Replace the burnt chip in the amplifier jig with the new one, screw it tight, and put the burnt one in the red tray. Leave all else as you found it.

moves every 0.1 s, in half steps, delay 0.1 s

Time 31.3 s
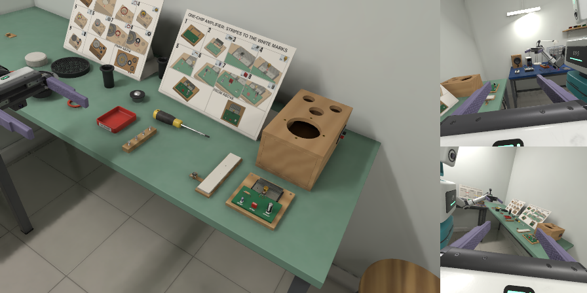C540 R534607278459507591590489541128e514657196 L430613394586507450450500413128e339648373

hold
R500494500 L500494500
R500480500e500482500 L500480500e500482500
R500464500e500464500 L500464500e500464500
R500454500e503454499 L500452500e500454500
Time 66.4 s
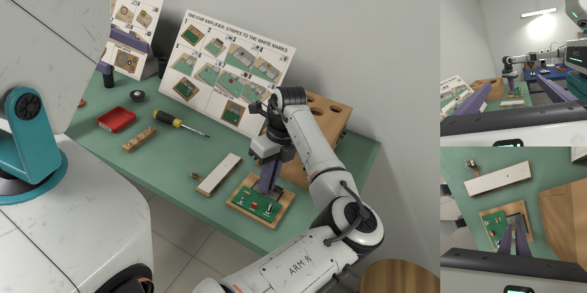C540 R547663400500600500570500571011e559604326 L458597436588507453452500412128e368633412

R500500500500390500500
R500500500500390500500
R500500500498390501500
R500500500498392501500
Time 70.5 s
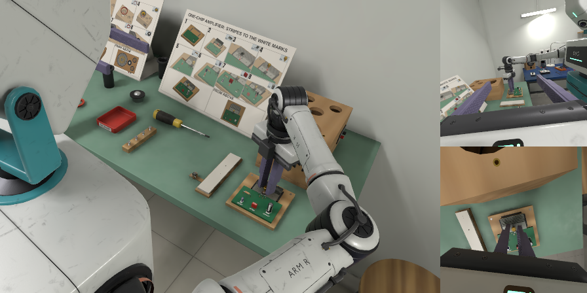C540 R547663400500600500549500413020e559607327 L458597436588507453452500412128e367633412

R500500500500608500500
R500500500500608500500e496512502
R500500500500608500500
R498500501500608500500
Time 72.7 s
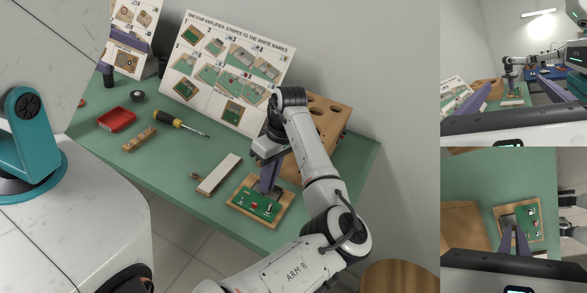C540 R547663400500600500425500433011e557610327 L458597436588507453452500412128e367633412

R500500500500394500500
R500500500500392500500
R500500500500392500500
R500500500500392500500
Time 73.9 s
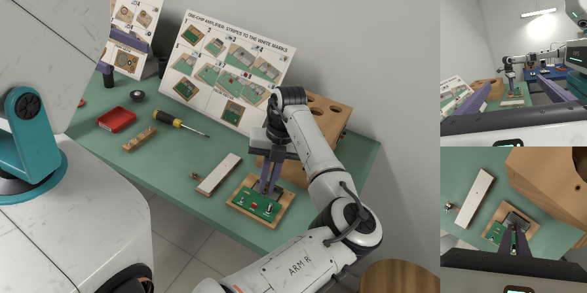C540 R547663400500600500599500510011e559604326 L458597436588507453452500412128e367633412

R500500500500392500500
R500500500500392500500
R500500500500392500500
R500500500500392500500
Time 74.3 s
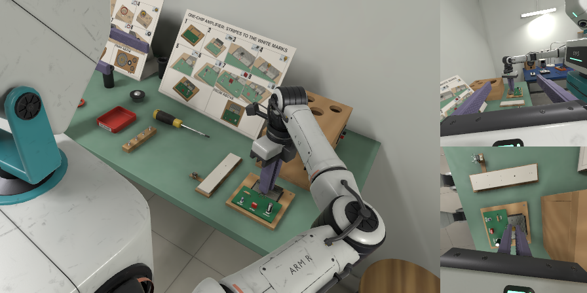C540 R547663400500600500568500573011e559603326 L458597436588507453452500412128e367633412

R500500500500392500500
R500500500500392500500
R500500500500392500500
R500500500500392500500
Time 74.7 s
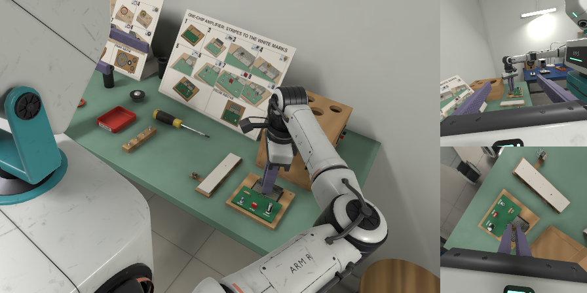C540 R547662400500600501493499600011e560602326 L458597436588507453452500412128e367633412

R500500500499392498500
R500500500499392498500
R498500501500392500500
R500500500500396500500
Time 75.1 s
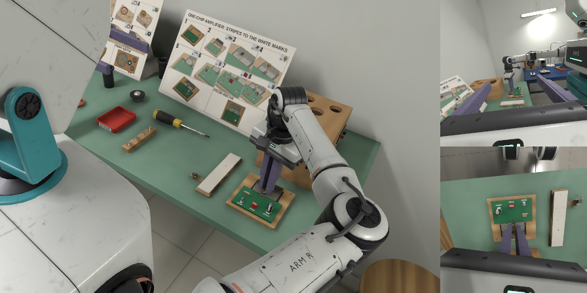C540 R547662400500600500423500563011e560601326 L458597436588507453452500412128e367633412

R500500500500418500500
R500500500500446500500
R500496500500474500500
R500490500499492498500
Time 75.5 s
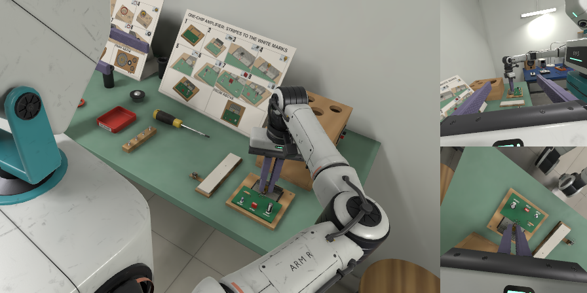C540 R547662400500600500400500505011e560600326 L458597436588507453452500412128e367633412

R500486500
R500488500500500500500
R500492500
hold
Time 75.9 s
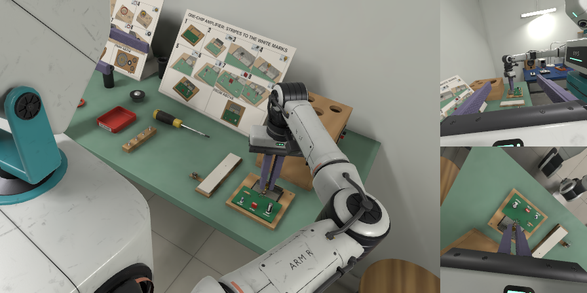C540 R547660400500600500400500503011e560599326 L458597436588507453452500412128e367633412

hold
hold
hold
R500476500 L519506493498492510495
R504452498501502502500 L536512487495486522490
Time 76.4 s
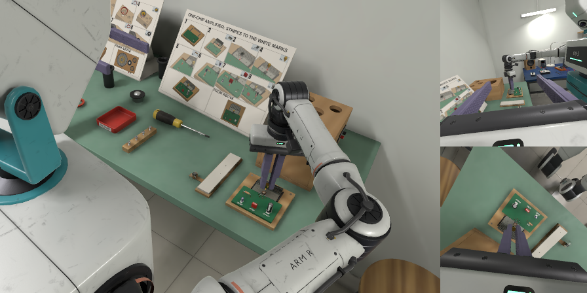C540 R547659400500600500400500503011e560599326 L459597436588508453453499412128e367633412

R513450490509512505500 L544514481494482529500
R524462480514522507500 L549514481494480529484
R529478473518526509500 L551514481494480529500
R532490474519526511500 L549514481492478530495
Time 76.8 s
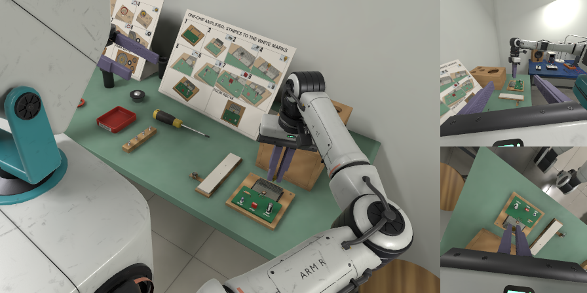C540 R552649397496599510402495517011e566596317 L470601431590527466469485406112e363626413

R532496474519526511500 L547516482493478532500
R532496474520528510500 L547516482495480531494
R532496474520528510500 L547516482494480529500
R534496473519526511500 L548516480494478529494
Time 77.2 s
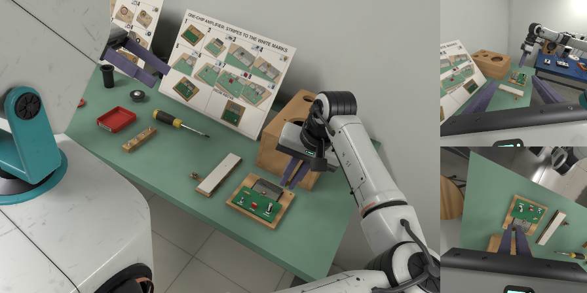C540 R559648391493596526408483535011e572600300 L481604427586547478489475404101e368618419

R532494474519526511500 L548516480494478529500
R532494474520526510500 L550518479494476529493
R534494473519526509500 L553522477496476529500
R534494473518526509500 L557524475498474528492
